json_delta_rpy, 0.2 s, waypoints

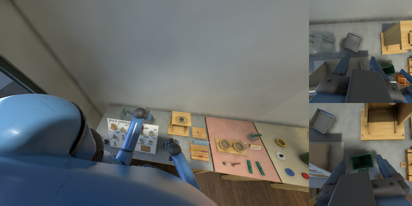R 395 18 120, 45 21 -87, 42 -91 0, 94. L 469 240 252, 42 0 -91, 0 -100 0, 62. Base. Camera 100 29 1003, 56 23 -79, 39 -92 0

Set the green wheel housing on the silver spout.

{"right": {"position": {"x": 0.0, "y": 0.1, "z": -10.2}, "rotation": {"roll": -0.2, "pitch": -0.1, "yaw": 0.0}}, "left": {"position": {"x": -0.1, "y": 0.1, "z": 0.4}}, "base": {"forward": -0.2, "left": -0.1, "turn_left": 0.0}}
